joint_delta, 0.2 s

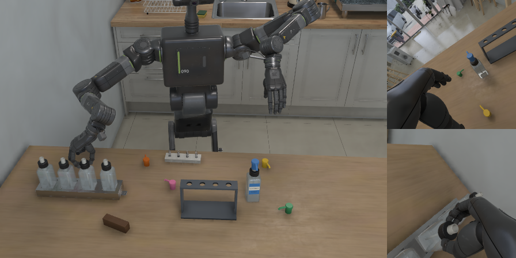R joints 61 52 -52 86 33 -108 93, 514 -460 1025, -1 0 -100, 21 -98 0, 29, tips 15 25 124, 24 70 125, 6 69 125, -10 43 56, -22 42 51. L joints -15 124 28 125 90 -55 58, 407 276 1187, 0 0 -100, -100 0 0, 96, tips 15 12 123, 21 -106 124, 4 -106 125, -13 -107 122, -28 -104 102. Torso joints 374. Base. Camera 1732 -91 2014, -82 4 -57, 6 100 -2

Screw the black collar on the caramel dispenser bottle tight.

R499501500501501501498486t500503500i499499500m500498500r500500500l501499500 B500500500
